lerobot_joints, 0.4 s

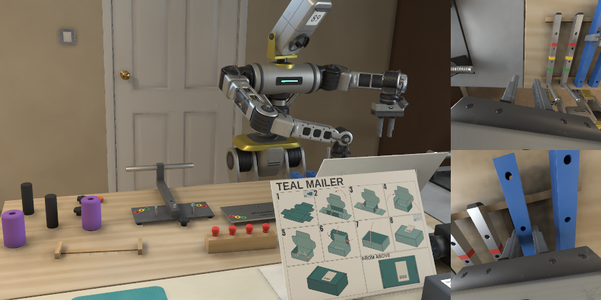R joints 72 2 -96 76 74 -80 78, 415 60 32, 0 0 -100, -3 -100 0, 25. L joints 74 76 -65 126 92 -100 34, 338 307 216, 0 1 -100, -26 -97 -1, 30. Torso joints 419. Base. Camera 1816 -946 670, -89 36 -28, 36 93 4
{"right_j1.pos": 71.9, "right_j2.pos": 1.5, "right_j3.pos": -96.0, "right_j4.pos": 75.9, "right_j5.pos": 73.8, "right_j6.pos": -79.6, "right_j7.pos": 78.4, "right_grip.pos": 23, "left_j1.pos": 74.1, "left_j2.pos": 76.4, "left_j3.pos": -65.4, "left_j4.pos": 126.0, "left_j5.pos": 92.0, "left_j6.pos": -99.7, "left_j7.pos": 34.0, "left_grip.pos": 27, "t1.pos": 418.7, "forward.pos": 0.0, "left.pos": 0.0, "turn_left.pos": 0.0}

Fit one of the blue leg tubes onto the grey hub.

{"right_j1.pos": 73.4, "right_j2.pos": 2.1, "right_j3.pos": -94.7, "right_j4.pos": 77.8, "right_j5.pos": 74.8, "right_j6.pos": -81.4, "right_j7.pos": 79.1, "right_grip.pos": 0, "left_j1.pos": 74.1, "left_j2.pos": 76.5, "left_j3.pos": -65.4, "left_j4.pos": 126.0, "left_j5.pos": 92.0, "left_j6.pos": -99.7, "left_j7.pos": 34.0, "left_grip.pos": 27, "t1.pos": 418.8, "forward.pos": 0.0, "left.pos": 0.0, "turn_left.pos": 0.0}
